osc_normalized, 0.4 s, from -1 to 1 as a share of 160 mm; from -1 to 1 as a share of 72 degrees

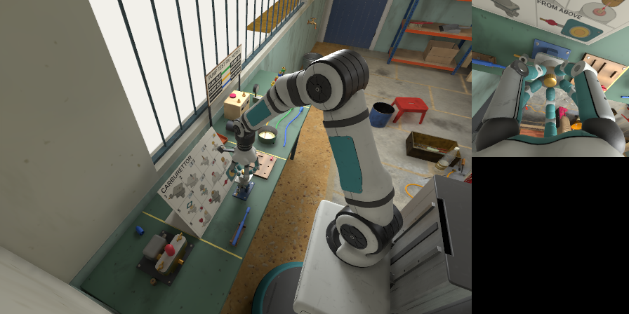R 481 -226 138, 0 0 -100, -63 -78 0, 35, tips 0 -25 147, 24 -8 146, 15 21 147, -15 21 146, -24 -8 147. Base. Camera 234 391 935, 29 -62 -73, -91 -41 -1

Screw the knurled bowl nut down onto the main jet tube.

[-0.015, -0.043, 0.174, 0.001, 0.003, 0.044, 0.55, 0.000, -0.007, 0.000, 0.000, 0.000, 0.000, 0.000, 0.000, 0.000, -0.007, 0.008, 0.002, -0.007, -0.005, 0.001, 0.000, 0.000, 0.000]
